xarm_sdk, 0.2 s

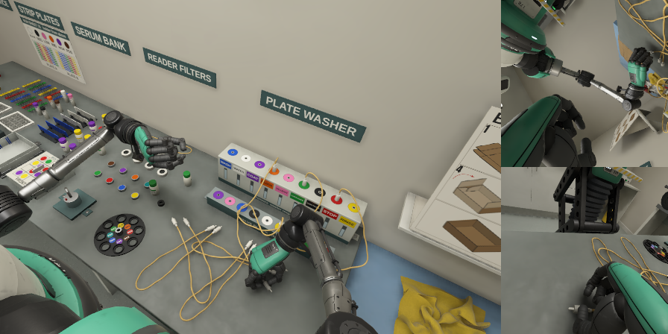R 382 -225 13, -17 -16 -97, -72 69 1, 6, tips 17 32 106, 18 62 108, 7 43 74, -10 40 66, -21 39 60. L 463 68 278, 54 -84 10, 84 54 0, 6, tips 17 -32 106, 18 -62 108, 6 -44 74, -10 -40 66, -21 -39 59. Base. Camera 77 -306 754, 63 32 -70, 51 -86 7
right.set_servo_cartesian([381.5, -225.4, 13.3, 179.3, -13.7, -133.7])
right.set_gripper_position(50)
right.move_thumb(17.4, 31.8, 106.2)
right.move_index(18.3, 61.7, 107.8)
right.move_middle(6.6, 43.2, 73.8)
right.move_ring(-9.8, 40.1, 66.1)
right.move_little(-21.3, 39.0, 59.6)
left.set_servo_cartesian([462.9, 68.0, 278.0, -1.3, 84.4, -58.4])
left.set_gripper_position(53)
left.move_thumb(17.5, -31.8, 106.1)
left.move_index(17.9, -61.9, 107.6)
left.move_middle(6.3, -43.6, 74.1)
left.move_ring(-9.8, -39.9, 66.3)
left.move_little(-21.5, -38.7, 59.4)
base.move(0.0, 0.0, 0.0)

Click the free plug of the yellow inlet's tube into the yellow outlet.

right.set_servo_cartesian([393.4, -213.9, 13.8, 179.5, -10.2, -131.0])
right.set_gripper_position(52)
right.move_thumb(17.3, 31.7, 106.2)
right.move_index(18.3, 61.7, 107.7)
right.move_middle(6.5, 43.2, 73.9)
right.move_ring(-9.8, 40.0, 65.6)
right.move_little(-20.7, 39.1, 59.1)
left.set_servo_cartesian([462.8, 68.0, 278.0, -1.2, 84.4, -58.3])
left.set_gripper_position(52)
left.move_thumb(17.5, -31.7, 106.2)
left.move_index(18.2, -62.0, 107.5)
left.move_middle(5.7, -43.6, 73.9)
left.move_ring(-9.9, -39.5, 66.1)
left.move_little(-21.3, -38.6, 59.4)
base.move(0.1, -0.1, 0.0)
